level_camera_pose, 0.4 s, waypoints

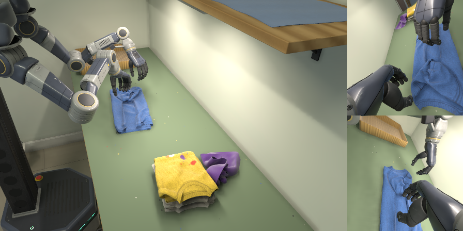R -265 674 1214, -3 100 -7, 32 8 95, 42, tips 15 18 124, 21 75 125, 4 75 125, -12 76 122, -27 77 110. L -199 685 1404, -6 100 5, -75 -8 65, 40, tips 15 -19 124, 21 -74 125, 4 -74 126, -13 -75 122, -28 -76 109. Base. Camera 1563, 1 56 83, 100 -1 0
R434669553497600493532508595042t500500500i500500500m500500500r500500500l500500500 L450671601494600505425492565040t500500500i500500500m500500500r500500500l500500500 B500500500

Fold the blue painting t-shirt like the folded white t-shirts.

R417671588500600499492501600042 L449671613499600501452499588040t500501500
